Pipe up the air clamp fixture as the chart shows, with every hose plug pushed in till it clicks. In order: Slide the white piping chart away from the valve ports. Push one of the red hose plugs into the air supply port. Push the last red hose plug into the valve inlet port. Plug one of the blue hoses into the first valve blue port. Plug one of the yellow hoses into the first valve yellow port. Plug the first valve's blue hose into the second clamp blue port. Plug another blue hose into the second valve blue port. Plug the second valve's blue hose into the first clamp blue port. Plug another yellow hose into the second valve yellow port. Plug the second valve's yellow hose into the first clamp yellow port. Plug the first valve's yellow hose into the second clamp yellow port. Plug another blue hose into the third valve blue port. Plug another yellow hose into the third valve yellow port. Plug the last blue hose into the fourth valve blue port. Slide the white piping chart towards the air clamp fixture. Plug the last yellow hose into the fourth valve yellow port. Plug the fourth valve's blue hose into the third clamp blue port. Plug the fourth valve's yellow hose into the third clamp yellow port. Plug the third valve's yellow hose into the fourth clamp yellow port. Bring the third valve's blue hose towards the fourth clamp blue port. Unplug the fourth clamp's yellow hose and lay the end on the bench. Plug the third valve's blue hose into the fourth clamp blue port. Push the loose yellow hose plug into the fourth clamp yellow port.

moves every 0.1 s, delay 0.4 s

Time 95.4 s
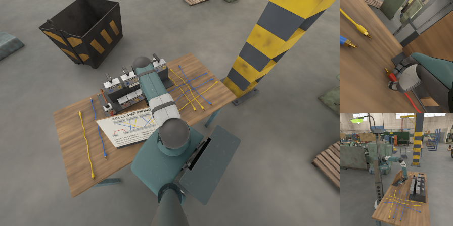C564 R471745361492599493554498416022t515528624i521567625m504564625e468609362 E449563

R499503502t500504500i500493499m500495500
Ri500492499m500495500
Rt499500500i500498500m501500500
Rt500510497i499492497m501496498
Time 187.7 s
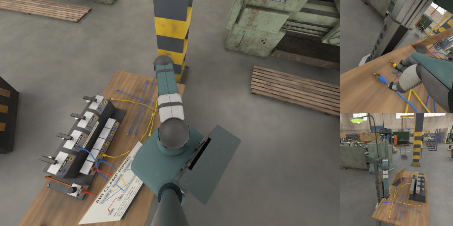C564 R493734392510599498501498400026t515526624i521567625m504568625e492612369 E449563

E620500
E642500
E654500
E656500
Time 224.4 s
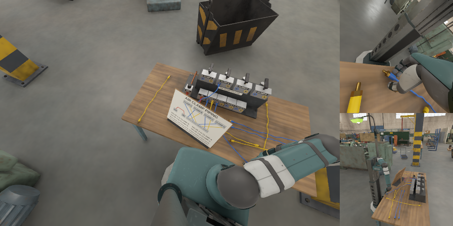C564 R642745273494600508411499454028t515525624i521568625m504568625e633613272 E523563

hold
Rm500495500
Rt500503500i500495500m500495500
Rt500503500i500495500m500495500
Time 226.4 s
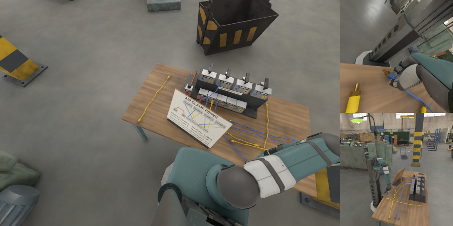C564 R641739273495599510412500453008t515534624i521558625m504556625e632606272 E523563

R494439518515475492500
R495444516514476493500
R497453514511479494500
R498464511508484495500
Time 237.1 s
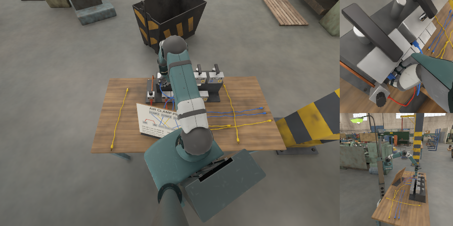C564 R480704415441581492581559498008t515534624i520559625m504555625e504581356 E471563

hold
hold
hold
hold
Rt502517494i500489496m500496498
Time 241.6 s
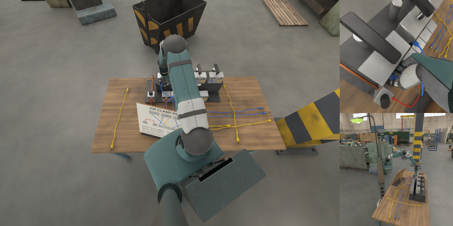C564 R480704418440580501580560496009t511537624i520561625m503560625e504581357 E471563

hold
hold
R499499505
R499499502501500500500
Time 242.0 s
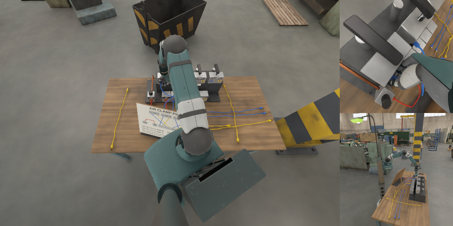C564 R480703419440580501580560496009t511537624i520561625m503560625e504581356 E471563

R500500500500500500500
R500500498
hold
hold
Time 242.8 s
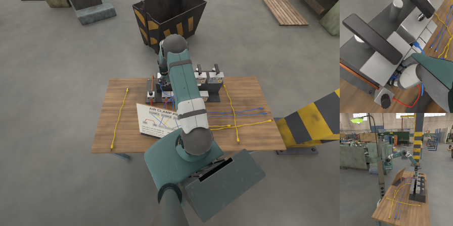C564 R480703418440580501580560497009t513536624i521561625m504560625e504580355 E471563

Rt502490500i500506500m500508500
Rt501490500i500506500
R500500500t500495500i500503500m500502500
Rt500499500
R501499499
R506493496500501500500
R511484491500502500500
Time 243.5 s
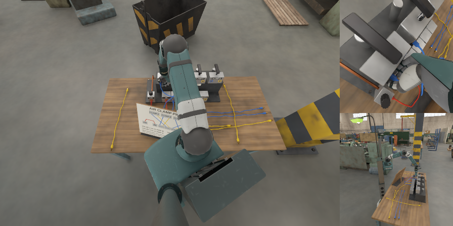C564 R480703417440580501580560497026t515526624i521567625m504568625e504580355 E471563

R513474478
R512467466500499500500
R504464457500493500500
R494463452501485500500
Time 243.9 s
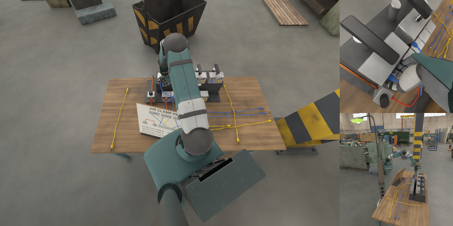C564 R482700416440580502580560496027t515526624i521568625m504567625e505576354 E471563

R485464450502478500500
R480466450502473500500
R478467450502471500500
R477468450503469500500
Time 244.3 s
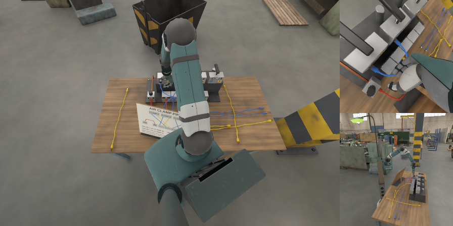C564 R484686399440580497580560504027t515526624i521568625m504567625e507558342 E471563

R476469449503467500500
R475472448503466500500
R475477448503466500500
R475482449504465500500
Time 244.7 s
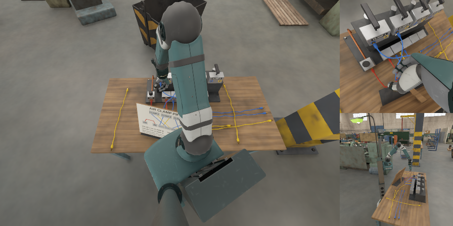C564 R476672378444580478571560537027t515526624i521568625m504567625e506543325 E471563

R476490450504464500500
R476499451504465500500
R477510453504465500500
R478520455504465500500
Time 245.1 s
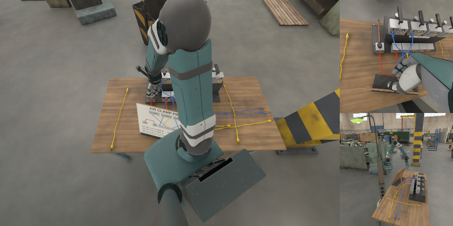C564 R468662356460582459544557569027t515526624i521568625m504567625e507535308 E471563

R480533457505465500500
R482543461506466501500
R486552465507468502500
R490557469507470502500
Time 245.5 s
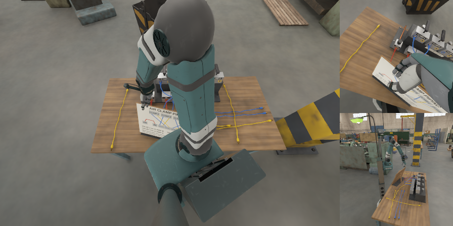C564 R460666336484585450504552586027t515526624i521568625m504567625e504533302 E471563

R496560472508473503500
R501562474509475504500
R506561475510477506500
R511560475512479508500
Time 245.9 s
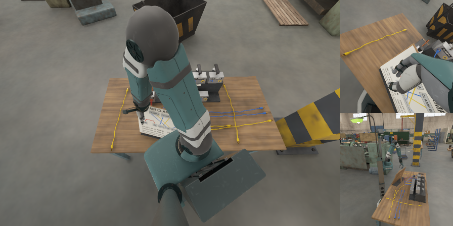C564 R456686323505589455464544582026t515526624i521568625m504567625e486542309 E471563

R517557475513481510500
R522553474514482511500
R523545476513484510500
R521535479511487509500
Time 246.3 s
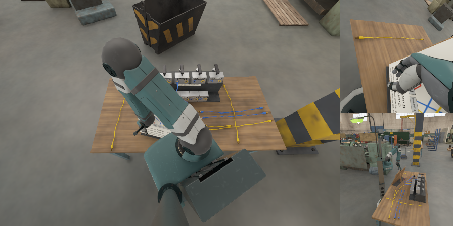C564 R459711313511595471435529570026t515526624i521568625m504567625e464566318 E471563

R517525484508491507500
R513518489506494505500
R507510494503497503500
hold
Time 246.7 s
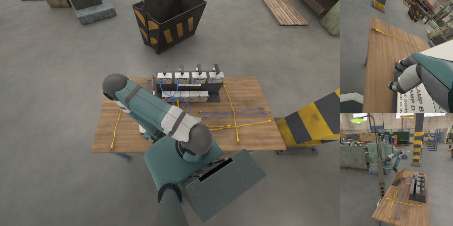C564 R467730305502599490418507557026t515526624i521568625m504567625e450601320 E471563

hold
hold
B498500498
B492500494
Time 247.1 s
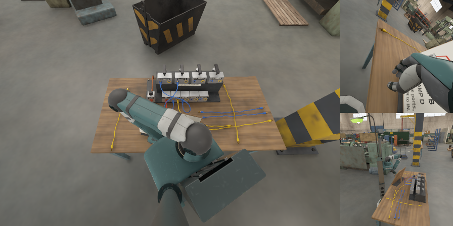C564 R471735302498600495415500552026t515526624i521568625m504567625e448614319 E471563

B482500487
B472501479
R501499499 B463501472
B454501467
B447502463
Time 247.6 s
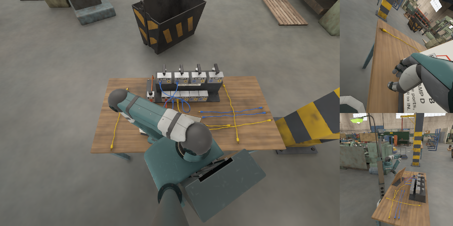C564 R471735302498600495415501553026t515526624i521568625m504567625e449614318 E471563

B441502457
R501500500 B436503454
B431503451
B429503448
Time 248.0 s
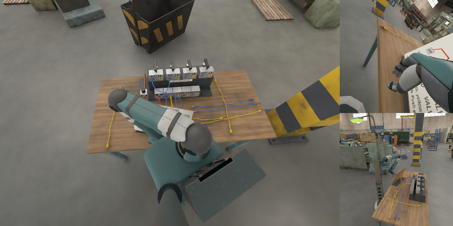C564 R471735302498600495415501553026t515526624i521568625m504567625e449613319 E471563

B428503448
B428504448
B430503449
B434503453
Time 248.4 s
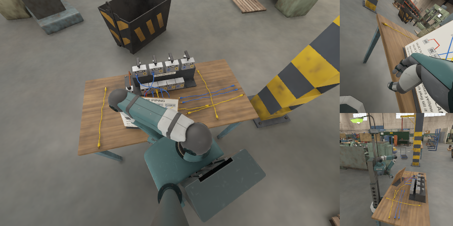C564 R471735302498600495415501553026t515526624i521568625m504567625e451614317 E471563

B438503455
B443503459
B451502466
B459501472
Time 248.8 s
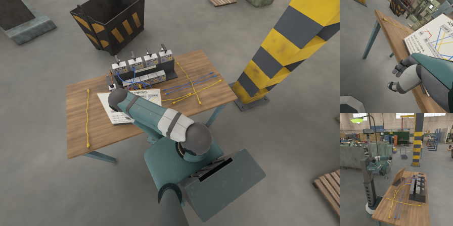C564 R470735303498600495415500553026t515526624i521568625m504567625e451614318 E471563

B467501477
B476501482
R500500500 B486501490
B497501496
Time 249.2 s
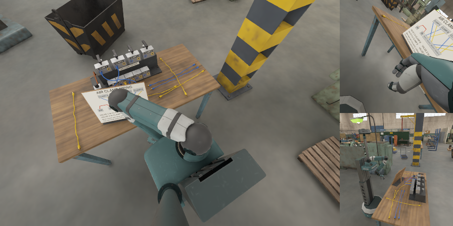C564 R470735303498600496415500553026t515526624i521568625m504567625e449614319 E471563

B508500493
B519500484
B530500474
B540499465
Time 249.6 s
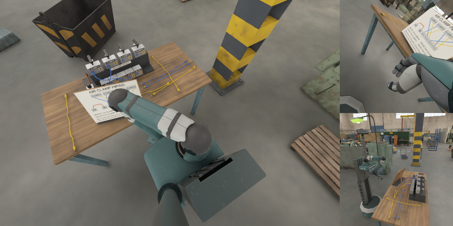C564 R470735303498600495415500553026t515526624i521568625m504567625e448614320 E471563

B549498456
B556498450
B562497447
R500500501 B567496443
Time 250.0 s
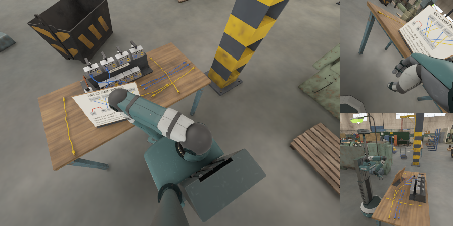C564 R470734303498600496415500553026t515526624i521568625m504567625e448614323 E471563

B570496441
B571496442
B569496443
B566496446
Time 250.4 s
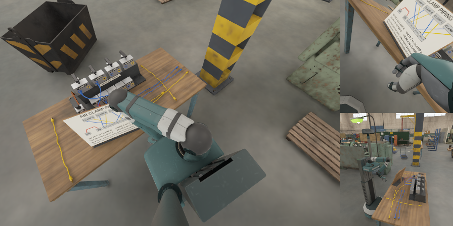C564 R471735303498600495415501553026t515526624i521568625m504567625e448614324 E471563

B562497450
B556497456
B548498462
B539498469
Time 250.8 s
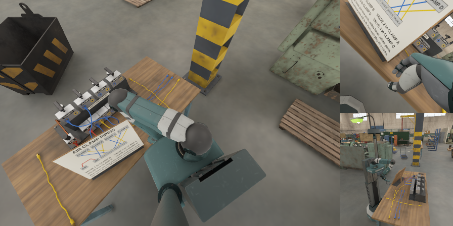C564 R471735302498600495415501553026t515526624i521568625m504567625e448614323 E471563

B529499477
B518499486
hold
hold
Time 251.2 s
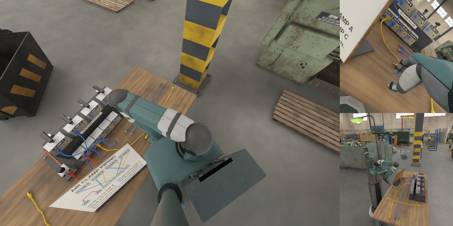C564 R471735302498600495415501553026t515526624i521568625m504567625e448613321 E471563

hold
hold
hold
R500500500
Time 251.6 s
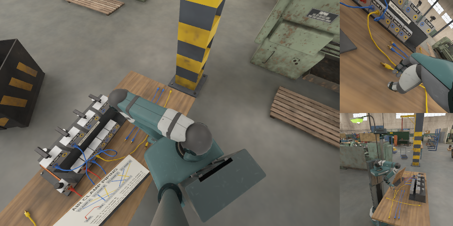C564 R471735302498600495415501553026t515526624i521568625m504567625e449614318 E471563

hold
hold
hold
E502500
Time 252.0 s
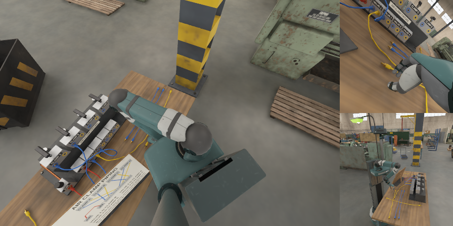C564 R471735302498600495415501553026t515526624i521568625m504567625e448614319 E471563

E518500
E546500
E581500
E612500
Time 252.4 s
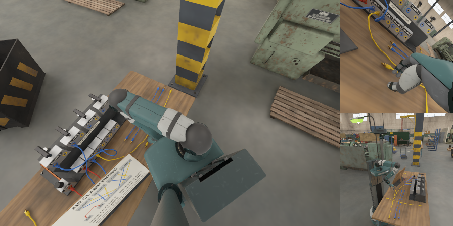C564 R471735302498600495415501553026t515526624i521568625m504567625e448614319 E471563

E635500
E645500
E643500
E627500
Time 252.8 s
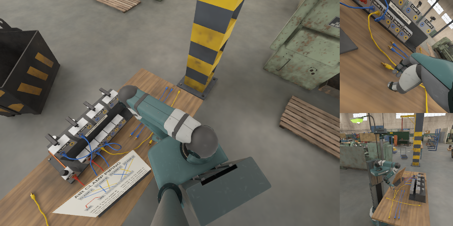C564 R486735307497600496427501569026t515526624i521568625m504567625e467614328 E483563

E600500
E564500
hold
hold
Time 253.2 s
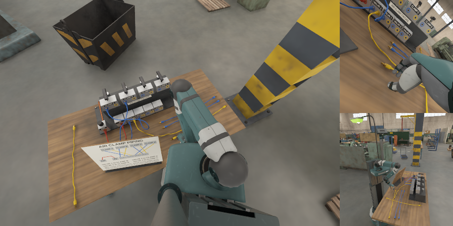C564 R530735303495600498478501598026t515526624i521568625m504567625e527614330 E517563

hold
hold
hold
hold
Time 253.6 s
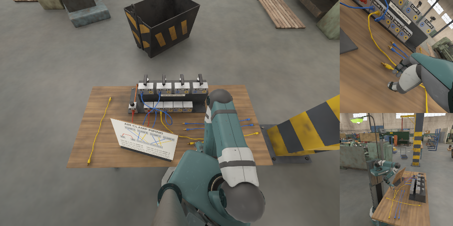C564 R549735292495600500506501600026t515526624i521568625m504567625e553614319 E533563

R499500509t500499500m500501500
R498500518500499500500
R497500526500498500500
R496499529
R497499525500499500500
